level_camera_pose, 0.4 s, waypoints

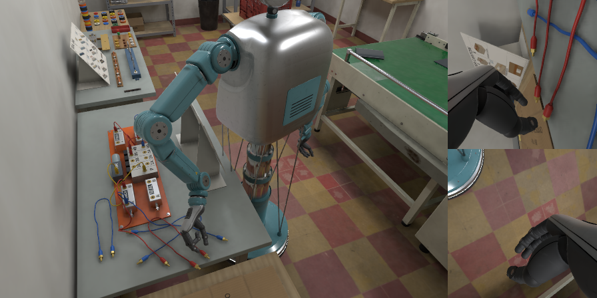R 522 1191 1289, 60 70 -39, -37 67 64, 25, tips 15 27 124, 21 67 125, 4 67 126. L -65 946 552, 48 70 -53, 67 10 74, 13, tips 15 -27 124, 15 -67 125, 7 -44 74. Base. Camera 1795, 1 67 75, 100 -2 0
R631798572560570461463567564025t500500500i500500500m500500500 L484736388548570447567510574013t500500500i500500500m500500500 B500500500

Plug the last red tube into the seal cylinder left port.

R630798572560570461463567564025m500500499 L485745386548570447566510574014t500499500
